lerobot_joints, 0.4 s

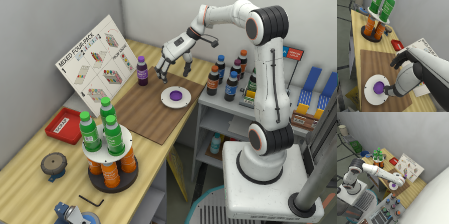R joints 67 20 101 21 80 -136, 393 -408 180, 5 2 -100, 90 43 5, 80, tips 21 15 177, 34 117 178, 9 117 178, -14 57 94, -31 56 84. Torso joints 528. Camera 361 670 1125, 4 -67 -74, -100 -6 0
{"j1.pos": 66.8, "j2.pos": 20.5, "j3.pos": 101.0, "j4.pos": 21.2, "j5.pos": 79.8, "j6.pos": -135.9, "grip.pos": 59, "thumb_x.pos": 21.3, "thumb_y.pos": 15.3, "thumb_z.pos": 176.9, "index_x.pos": 33.9, "index_y.pos": 117.0, "index_z.pos": 178.4, "middle_x.pos": 8.9, "middle_y.pos": 117.1, "middle_z.pos": 178.0, "ring_x.pos": -13.7, "ring_y.pos": 57.2, "ring_z.pos": 94.0, "little_x.pos": -30.7, "little_y.pos": 55.6, "little_z.pos": 84.3, "t1.pos": 527.6}

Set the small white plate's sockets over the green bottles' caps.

{"j1.pos": 68.4, "j2.pos": 28.1, "j3.pos": 100.5, "j4.pos": 24.9, "j5.pos": 73.7, "j6.pos": -138.4, "grip.pos": 59, "thumb_x.pos": 21.4, "thumb_y.pos": 16.3, "thumb_z.pos": 176.9, "index_x.pos": 33.9, "index_y.pos": 116.6, "index_z.pos": 178.4, "middle_x.pos": 8.9, "middle_y.pos": 117.2, "middle_z.pos": 178.0, "ring_x.pos": -13.7, "ring_y.pos": 57.2, "ring_z.pos": 94.1, "little_x.pos": -30.1, "little_y.pos": 55.6, "little_z.pos": 83.5, "t1.pos": 527.7}
